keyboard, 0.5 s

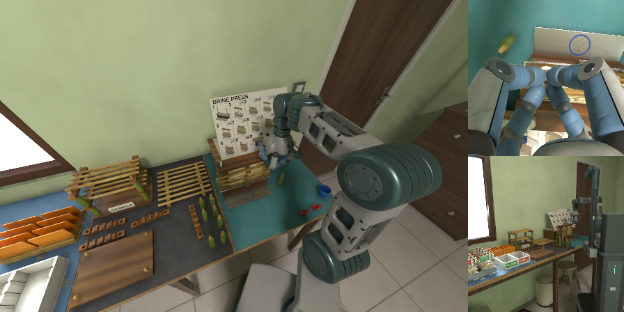R 163 481 439, 0 100 1, -95 0 32, 9, tips 0 -14 156, 14 0 155, 0 14 155, -14 0 155. Base. Head 25 45. Camera 707, 0 71 71, 100 0 0

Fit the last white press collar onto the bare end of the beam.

> a121 r31 s35 q2 x9 thumb 0 3 -3 index -4 0 -5 middle 0 -5 -5 ring 5 0 -5
